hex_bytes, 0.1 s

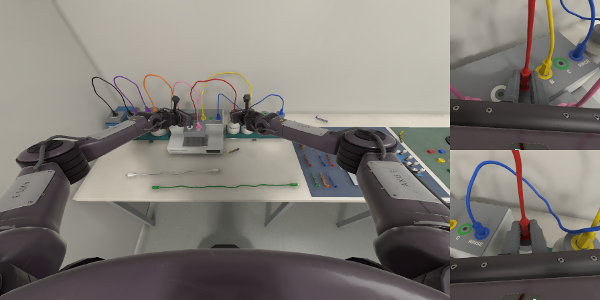R 54 504 655, -30 42 86, 94 0 34, 14. L -164 526 649, 50 49 72, 82 0 -57, 14. Base. Head 0 52. Camera 674, 0 79 62, 100 0 0

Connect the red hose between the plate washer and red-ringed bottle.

800800800800800800EF17F17FF7FB7E9899804EF1800800800800800
